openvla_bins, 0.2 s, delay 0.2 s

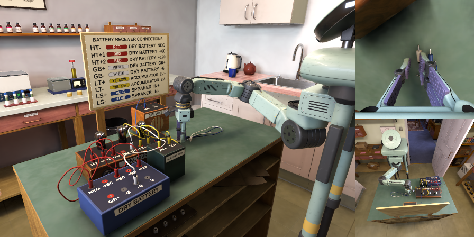R 20 88 1068, -2 94 35, -18 -35 92, 19. Base. Camera 482, 1 -94 -35

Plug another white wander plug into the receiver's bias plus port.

128 128 128 128 128 128 40 128 128 128
